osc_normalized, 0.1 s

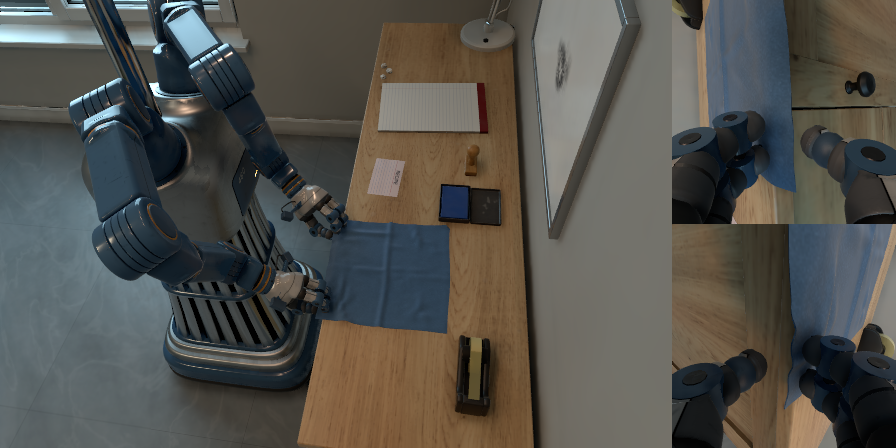R 402 -307 800, 79 1 -62, 62 0 79, 24, tips 0 -24 116, 15 22 117, -15 23 117. L 400 -99 804, 71 -43 -55, -62 0 -79, 23, tips 0 24 116, 15 -22 118, -15 -22 118. Camera 632 -872 1811, -17 60 -78, 98 17 -9

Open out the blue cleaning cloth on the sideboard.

[0.007, -0.002, 0.005, 0.000, 0.000, 0.000, 0.59, 0.000, 0.000, 0.000, 0.000, 0.000, 0.000, 0.000, 0.000, 0.000, 0.005, 0.000, 0.005, 0.000, 0.000, 0.000, 0.59, 0.000, 0.000, 0.000, 0.000, 0.000, 0.000, 0.000, 0.000, 0.000]
